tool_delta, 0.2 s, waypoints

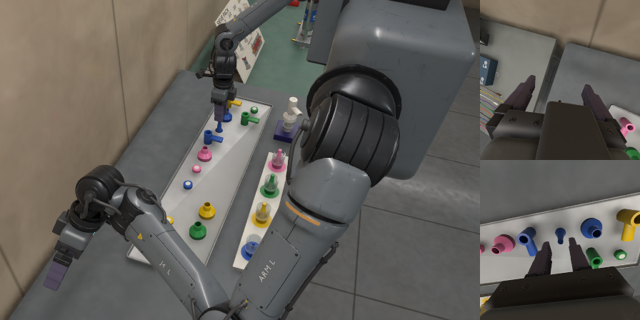R 17 931 1214, 0 100 -1, 29 0 96, 36. L -287 788 492, -41 88 -25, 8 31 95, 94. Base. Camera 1010, 6 68 73, 100 -9 0

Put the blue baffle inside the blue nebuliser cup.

R502502502500501500500 L500500500 B500500500
